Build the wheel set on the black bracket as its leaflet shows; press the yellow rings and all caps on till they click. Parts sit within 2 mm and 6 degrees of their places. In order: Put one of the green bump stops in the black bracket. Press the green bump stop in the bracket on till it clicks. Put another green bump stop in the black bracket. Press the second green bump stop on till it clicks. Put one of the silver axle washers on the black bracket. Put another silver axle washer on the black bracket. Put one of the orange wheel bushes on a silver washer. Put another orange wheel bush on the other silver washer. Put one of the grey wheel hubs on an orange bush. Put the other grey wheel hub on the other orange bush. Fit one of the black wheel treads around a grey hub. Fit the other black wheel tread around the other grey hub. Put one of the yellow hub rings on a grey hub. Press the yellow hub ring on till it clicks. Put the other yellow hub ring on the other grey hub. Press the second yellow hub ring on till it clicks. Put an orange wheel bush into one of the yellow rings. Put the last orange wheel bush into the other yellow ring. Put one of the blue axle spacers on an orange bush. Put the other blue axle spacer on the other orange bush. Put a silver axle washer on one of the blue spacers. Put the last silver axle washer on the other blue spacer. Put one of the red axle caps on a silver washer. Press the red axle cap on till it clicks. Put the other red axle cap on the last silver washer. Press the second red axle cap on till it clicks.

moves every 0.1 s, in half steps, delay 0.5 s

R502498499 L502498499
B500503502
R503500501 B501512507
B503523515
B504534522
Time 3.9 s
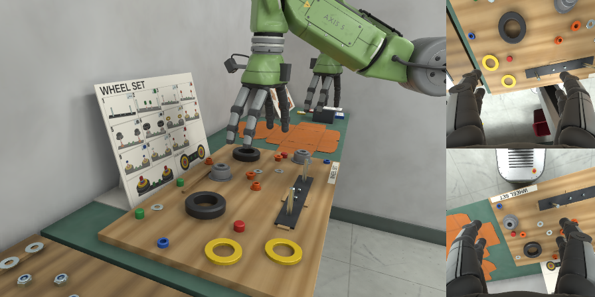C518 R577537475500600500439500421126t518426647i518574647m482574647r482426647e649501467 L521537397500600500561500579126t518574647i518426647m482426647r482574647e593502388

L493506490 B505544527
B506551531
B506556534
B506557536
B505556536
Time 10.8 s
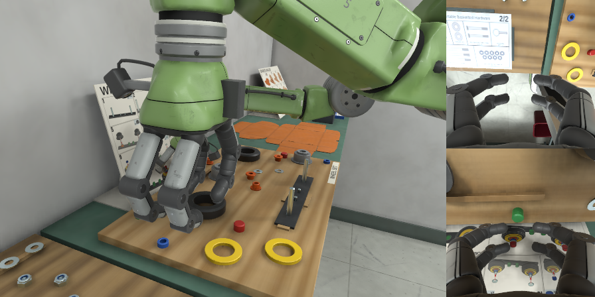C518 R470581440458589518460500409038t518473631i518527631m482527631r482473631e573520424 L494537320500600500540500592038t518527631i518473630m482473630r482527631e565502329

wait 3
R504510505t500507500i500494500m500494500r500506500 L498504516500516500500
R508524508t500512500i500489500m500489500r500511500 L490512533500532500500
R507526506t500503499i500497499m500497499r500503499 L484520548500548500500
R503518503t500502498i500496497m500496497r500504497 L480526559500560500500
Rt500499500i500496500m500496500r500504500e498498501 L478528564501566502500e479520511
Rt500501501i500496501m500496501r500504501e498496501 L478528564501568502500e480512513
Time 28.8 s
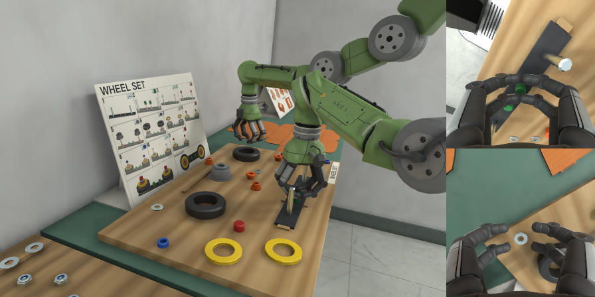C518 R529583525505600504559500419033t518475631i518525631m482525631r482475631e577509466 L550582416500600500401500489000t518509631i518494631m482493631r482507631e575527343

L500500496
hold
L501502497r500496497
L501502497t500498499
L501506497i500503498m500504497
L501514497
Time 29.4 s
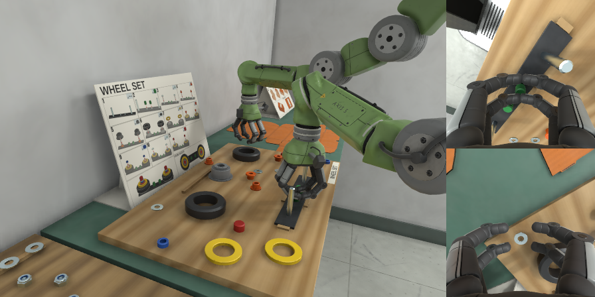C518 R529583525505600504559500419033t518475631i518525631m482525631r482475631e577509466 L550582416500600500401500489000t518508630i518496631m482494631r482506632e575527343

L502522495r500497498
L502528495m500503499
R499498498 L502534495t500499499
L502536495
Lr500497502
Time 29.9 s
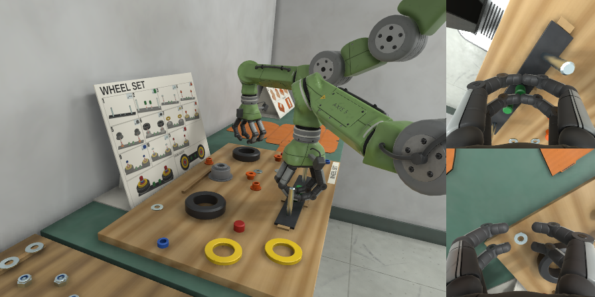C518 R529583525505600504559500419033t518475631i518525631m482525631r482475631e577509466 L550583416500600500401500489000t518508630i518496631m482494630r482506630e575528343

R499502503499500498500 L502534495
L502534495493500499500
hold
R498504501 L502528495
R496514502 L502512495i500502498
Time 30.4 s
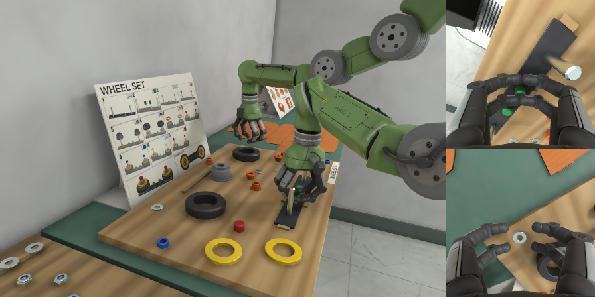C518 R529583525505600504559500419033t518475631i518525631m482525631r482475631e577509467 L550585416499600503401500489000t518508630i518496631m482493626r482506626e575528342

R493526505 L502494495
R495530504 L502492495
R499526498
R502514495
Lm500503499
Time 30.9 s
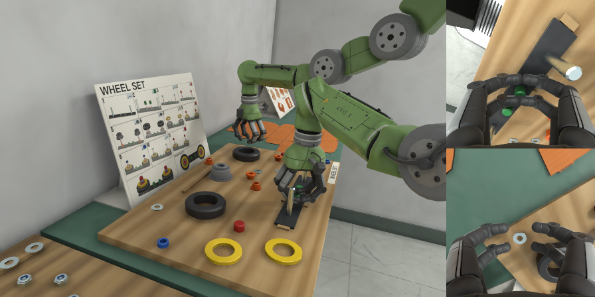C518 R529583525505600504559500419033t518475631i518525631m482525631r482475631e577509467 L550585416499600503401499490000t518508630i518496631m482493626r482506626e575529342

hold
hold
hold
Lr500498499
Lm500502499
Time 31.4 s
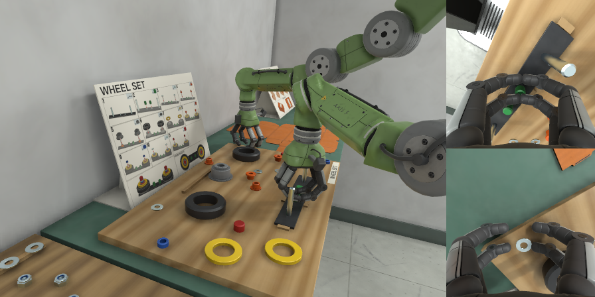C518 R528589526505600504559500419033t518475631i518525631m482525630r482476630e575508469 L550584415500600500401500489000t518508630i518495630m482494630r482506630e575528343

L499502498
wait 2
Rt500501500i500497500m500498501r500502501 L488490497500494500500m500502499
Rt500507500i500495500m500496501r500505501 L470482496500486500500t500503500i500497500m500496500r500504500
Rt500504500i500495500 L442480492499476498500t500512502i500486501m500486501r500514501
Rt500503500i500495500m500495500r500505500 L419486489497470499500t500516502i500480501m500480501r500520501
Rt500502500i500495500m500495500r500505500 L404490489497464499500t500514501i500483500r500517500
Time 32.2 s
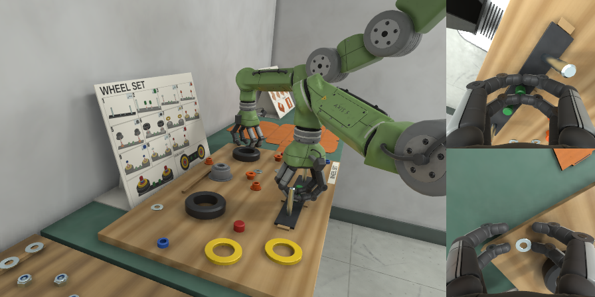C518 R528589526505600504559500419033t518475631i518525631m482524630r482475630e575508469 L550584415500600500401500490000t518508630i518495630m482493630r482506630e575528343

Rm500495500r500505500 L396494486497462499500t500507500m500491500r500509500
Rt500503500m500500501 L394496487498462501500t500502499
Rt500499499i500499499m500499500r500501500 L394496487498462501500m500500499
Rt500500499i500496498m500496499r500503499 L394496487498460501500
R505502496t500501498i500495497m500494498r500504498 L396496486498460501500m500501500r500499500
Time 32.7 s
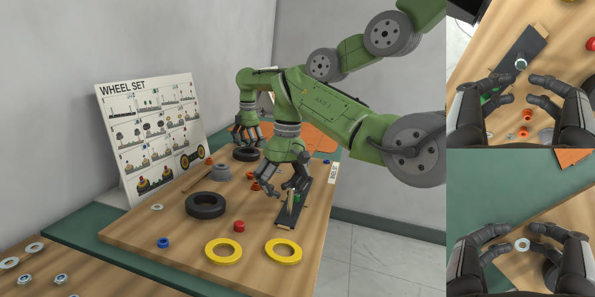C518 R528589526505600504559500419023t518480631i518519631m482522630r482479630e575508469 L536580414501600499404501471024t518521632i518481631m482479631r482520631e572526346

R505494496t500503499i500495498r500505498 L394496487498462501500
R504484494 L394496487498462501500
R504466489500506500500i500498500m500493498r500506498 L396494486498460501500t500499500i500501500m500501500r500499500
R507452482500510500500i500498499m500493497r500507497 L400496484498462501500
R514448457500514500500t500501499i500497499m500492497r500508497 L409502487498466501500
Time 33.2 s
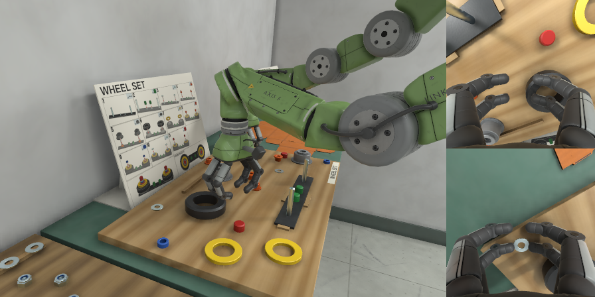C518 R528589526505600504559500419015t518482630i518513629m482520630r482482630e575508468 L505579410504600497424501435035t518525631i518475630m482474630r482526631e555521356

R520454430500518500500t500502499m500491496r500509496 L425510489498470501500
R526472408499522498500t500502499i500497499m500490496r500510496 L456518493501480502500
R531488400499522498500t500499502i500508503m500496500r500503500 L481520497501490502500
R531502395499522498500 L497514497
R532510397497522499500m500495500r500504500 L502504499
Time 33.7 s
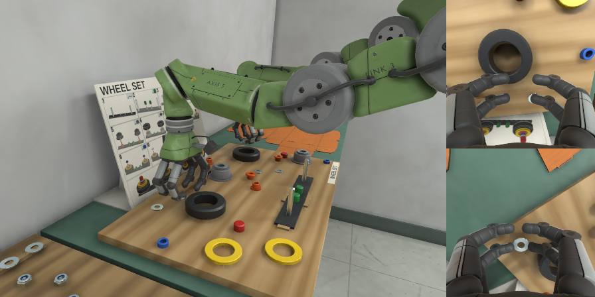C518 R529582523505600503554500416009t518484629i518510628m482519630r482481630e578510466 L479579407506600497448500415033t518525631i518475630m482475631r482525631e539513362

R532512397497522499500m500495499
R532508397497522499500r500505499
R537500399497522499500m500494497
R543490403498522501500r500506497
R551478406497522499500
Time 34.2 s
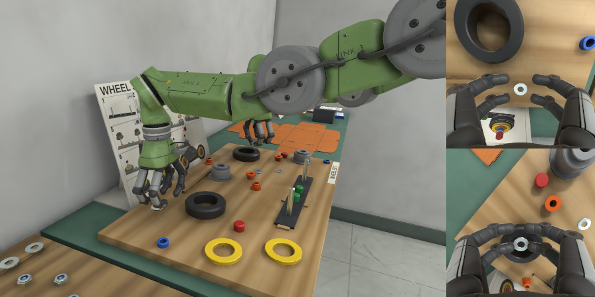C518 R537578496506600503535501406015t518484630i518515630m482519632r482481632e592521444 L470583406507600497459500409033t518524631i518476630m482475631r482524631e529508365

R556468413497522499500m500493496r500507496
R559458420497522499500
R560452426497522499500m500492496r500508496
R557456434497520499500m500492496r500509496
R551466441497518499500r500509495e554478474
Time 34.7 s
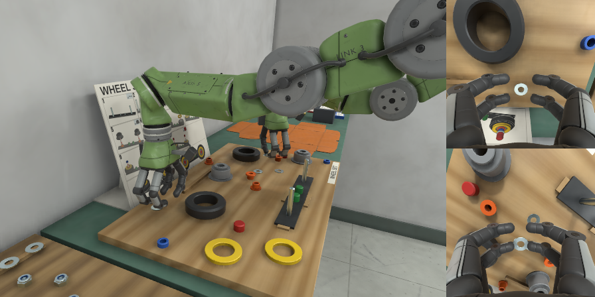C518 R546577473506600502518501402016t518484630i518516630m482518632r482481632e605523431 L470583406507600497459500409033t518524631i518476630m482475631r482524631e529508365

R538484457499514498500m500491495r500510495
R526500474499508498500
R512504486497504499500r500510494 Le502506499
R504502494m500490494r500511494
Rm500489494
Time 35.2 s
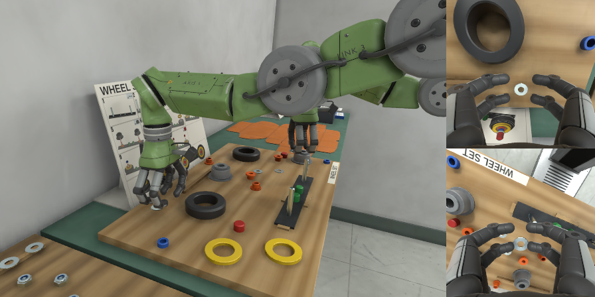C518 R561566453506600500498500400016t518484630i518516630m482518632r482481632e623517419 L470583406507600497459500409033t518524631i518476630m482475631r482524631e529508365

Rr500512494
hold
Rm500488493r500512493
Rm500487493r500513493
hold
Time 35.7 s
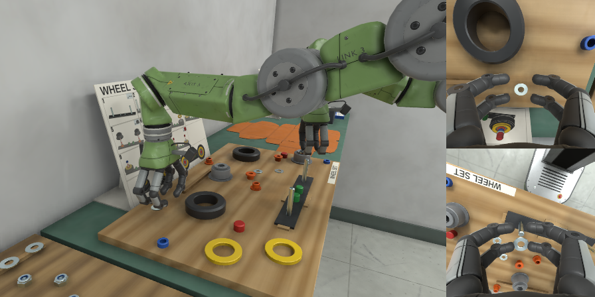C518 R565565448507600499493500400016t518484630i518516630m482519632r482482631e630516416 L470583406507600497459500409033t518524631i518476630m482475631r482524631e529509365

Rm500486492
Rr500514492
Rm500485492
Rr500515492
R502500499m500484491
Rr500516491 L502498499
R502500499
Rm500483490
hold
Rm500482489r500517490
R504504498
R508510499m500481489r500518489
R512514497
R512514497
R509516496m500480488r500519489
R504516498
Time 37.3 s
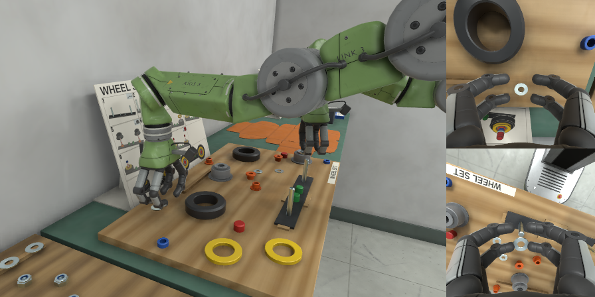C518 R565566448507600499493500400016t518484630i518516630m482519631r482481631e630516416 L470583406507600497459500409033t518524631i518476630m482475631r482524631e529508365

R502522499r500520488
R502532499m500479487 L502498499
R501546497
R500560500r500521487
R502562499m500478486
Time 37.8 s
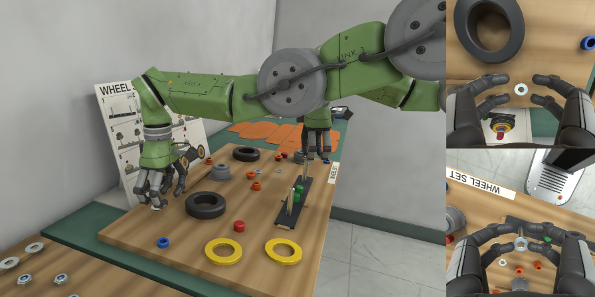C518 R567570448507600499493499400016t518484630i518516630m482519631r482481631e632517415 L470583406507600497459500409033t518524631i518476630m482475631r482524631e529508365

R502548499
R502528499m500477485r500522486
R501512497
Rm500476485
Rr500523486
